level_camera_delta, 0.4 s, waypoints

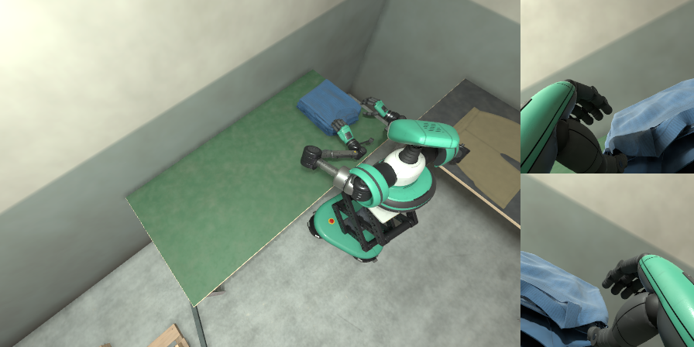R 597 1258 1013, -68 57 47, -38 -81 44, 53, tips 14 13 125, 21 81 126, 4 81 125, -13 81 122, -28 83 109. L 425 1262 885, -31 56 76, 37 81 -45, 55, tips 15 -12 124, 21 -82 125, 4 -82 125, -13 -82 122, -27 -85 110. Base. Camera 1366, -4 91 42, 100 4 0

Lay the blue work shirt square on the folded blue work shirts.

R519494477497500498514t501492500i500508500m500509500r500509500l500506500 L520494475497500497513t500508500i500493500m500493500r500492500l501496500
